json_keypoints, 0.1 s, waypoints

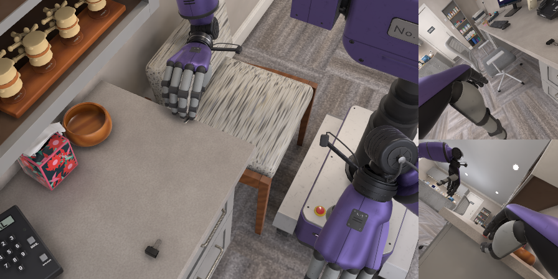R 433 -607 -2, 75 22 -62, 60 17 78, 24, tips 27 60 217, 37 110 220, 7 110 219, -22 106 213, -48 109 191. L 762 -48 107, 0 0 -100, -100 0 0, 168, tips 26 19 216, 37 -182 218, 7 -183 219, -22 -184 213, -49 -181 180. Camera 1286 -82 1214, -52 -28 -81, -47 88 0
{"right": {"points": [342.9, -633.3, 73.4, 419.8, -611.1, -18.8, 446.3, -603.6, 15.7], "thumb": [27.0, 59.6, 216.6], "index": [36.8, 110.1, 219.7], "middle": [7.1, 109.7, 219.4], "ring": [-22.0, 105.5, 212.6], "little": [-47.9, 108.6, 191.2]}, "left": {"points": [762.2, -47.9, 226.6, 668.0, -48.1, 106.8, 856.0, -47.9, 106.5], "thumb": [26.5, 18.6, 216.2], "index": [36.8, -182.5, 218.3], "middle": [7.0, -183.1, 219.2], "ring": [-21.9, -184.0, 212.8], "little": [-49.0, -180.9, 179.9]}}

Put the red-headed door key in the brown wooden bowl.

{"right": {"points": [345.1, -632.2, 75.8, 422.2, -610.0, -15.8, 447.6, -602.9, 16.8], "thumb": [26.9, 60.6, 216.1], "index": [36.7, 107.2, 219.1], "middle": [7.1, 108.6, 219.1], "ring": [-22.0, 105.4, 212.6]}, "left": {"points": [762.7, -47.6, 226.5, 668.6, -47.8, 106.5, 856.6, -47.5, 106.4]}}
